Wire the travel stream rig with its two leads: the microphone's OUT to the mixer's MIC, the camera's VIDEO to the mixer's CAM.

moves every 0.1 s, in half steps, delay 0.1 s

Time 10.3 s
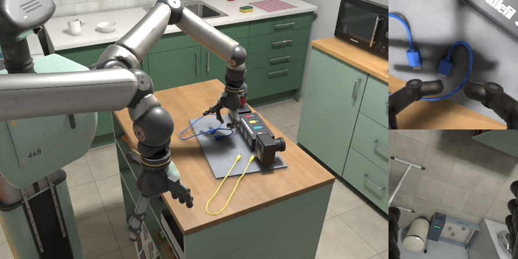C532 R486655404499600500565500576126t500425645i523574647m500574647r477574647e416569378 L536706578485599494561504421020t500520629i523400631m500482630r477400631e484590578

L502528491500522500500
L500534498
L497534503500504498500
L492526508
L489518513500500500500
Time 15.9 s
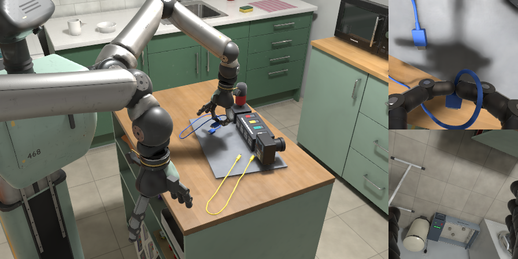C532 R486655404499600500565500576126t500425645i523574647m500574647r477574647e416569378 L529701575486599492570504429000t500512629i523405635m500494631r477405636e477586580

L482470494499432502500
L482472494498434500500
L482472492498434500500
L484472492498434500500
L484474492498432500500
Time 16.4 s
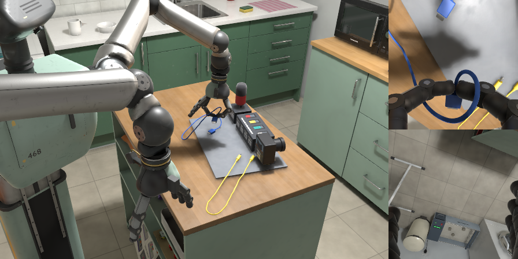C532 R486655404499600500565500576126t500425645i523574647m500574647r477574647e417569378 L525693573493599484599504484000t500512629i523405635m500494631r477405636e464584584

L485478489498432500500e451514520
L486480485498432500500e455516517
L489486480498432500500e458518514
L490492478498432500500e466520512
L496500476500434500500e473524515
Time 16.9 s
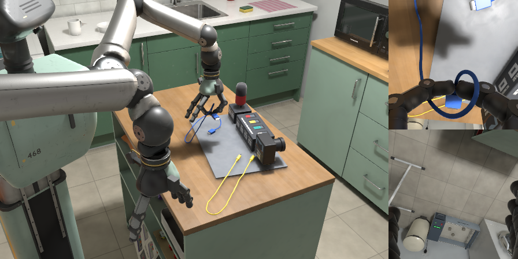C532 R486655404499600500565500576126t500425645i523574647m500574647r477574647e417569378 L522689568505598482585505553000t500512629i523405635m500494631r477405636e448589590

L501510479500434500500e488524511
L506518484498432500500e495528512
L509522487498432499500
L511524493500432498500
L512524497500432500500
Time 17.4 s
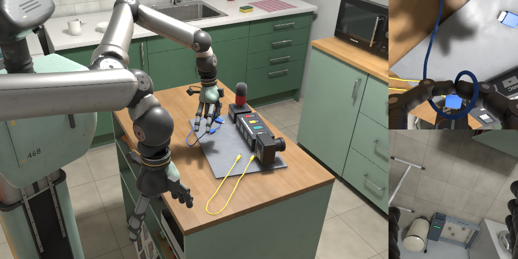C532 R486655404499600500565500576126t500425645i523574647m500574647r477574647e417569378 L525694564516598488537505593000t500512629i523405635m500494631r477405636e446595593

L514528499500432500500
L516532500500434498500
L522540505500442498500
L531552507502452500500
L542560510502472500500
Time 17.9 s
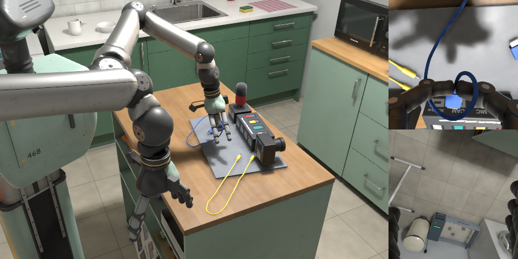C532 R486655404499600500565500576126t500425645i523574647m500574647r477574647e417569378 L531705565520598498481505598000t500512629i523405635m500494631r477405636e456602593

L548562511e559538496
L539544509
L526524506
L511508503
hold
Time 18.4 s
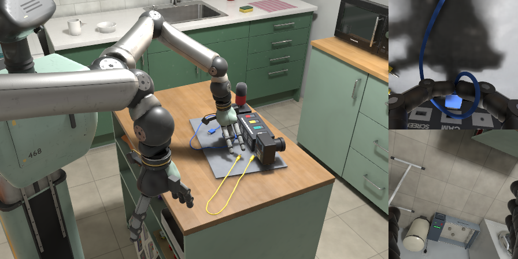C532 R486656404499600500565500576126t500425645i523574647m500574647r477574647e417568377 L541716567520598499477505597000t500512629i523405635m500494631r477405636e466608592

hold
hold
hold
L502500501499496494500
L509500502498494490500
